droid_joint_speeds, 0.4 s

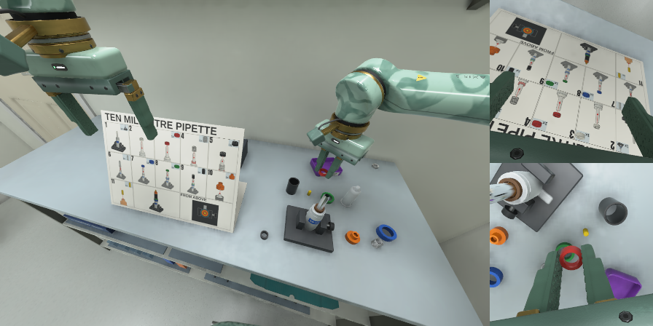R joints 119 38 -104 103 -108 102 -104, 501 -171 166, -1 0 -100, 71 70 -1, 21. L joints 157 53 -119 113 164 -116 91, 414 261 320, 0 0 -100, 1 100 0, 110. Torso joints 248. Base. Camera 186 9 485, 71 7 -70, 10 -99 0

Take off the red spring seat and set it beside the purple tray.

[-0.42, -0.23, -0.12, -0.67, -0.09, -0.34, -0.26, 1.00, 0.00, 0.00, 0.00, 0.00, 0.00, 0.00, 0.00, 0.00, 0.000, 0.000, 0.000, 0.000]
